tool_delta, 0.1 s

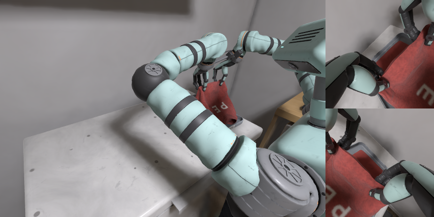R 276 274 704, 2 96 -29, -68 23 70, 4, tips 15 31 104, 20 47 105, 4 48 105. L 184 276 637, 27 96 -11, 45 -22 -86, 3, tips 14 -32 104, 18 -49 105, 3 -47 105. Base. Camera 447, 2 51 86, 100 -5 0

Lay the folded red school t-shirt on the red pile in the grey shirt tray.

R496516506502500500497t500522490i497485494m500492496 L497484507498501500497t501479490i499515494m501507496 B500500500
